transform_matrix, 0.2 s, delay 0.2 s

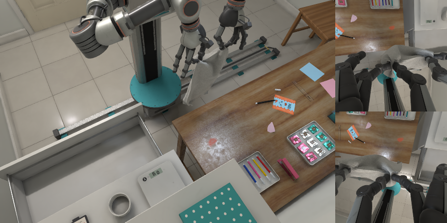R 575 -90 1178, 20 18 -96, 22 -97 -14, 0, tips 0 -10 145, 23 100 132, 0 7 145, -23 99 132. L 576 32 1189, 20 -19 -96, -19 -97 16, 1, tips 0 11 145, 23 -64 146, 0 -7 144, -23 -64 147. Base. Camera 1046 -501 1857, -42 25 -87, 50 87 1
right matrix: 0.956 0.216 0.201 0.575 0.179 -0.966 0.184 -0.090 0.234 -0.140 -0.962 1.178; gripper: 0.000; thumb: 0.000 -0.010 0.145; index: 0.023 0.100 0.132; middle: 0.000 0.007 0.145; ring: -0.023 0.099 0.132
left matrix: 0.962 -0.185 0.203 0.576 -0.146 -0.970 -0.192 0.032 0.232 0.155 -0.960 1.189; gripper: 0.001; thumb: 0.000 0.011 0.145; index: 0.023 -0.064 0.146; middle: 0.000 -0.007 0.144; ring: -0.023 -0.064 0.147
base: 0.000 0.000 0.000

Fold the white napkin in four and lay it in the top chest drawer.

right matrix: 0.916 0.220 0.335 0.643 0.169 -0.970 0.175 -0.088 0.363 -0.104 -0.926 1.172; thumb: 0.000 -0.008 0.144; index: 0.023 0.102 0.129; middle: 0.000 0.001 0.142
left matrix: 0.922 -0.189 0.339 0.645 -0.131 -0.974 -0.187 0.034 0.365 0.128 -0.922 1.184; gripper: 0.000; thumb: 0.000 0.007 0.144; middle: 0.000 -0.001 0.141; ring: -0.023 -0.064 0.146
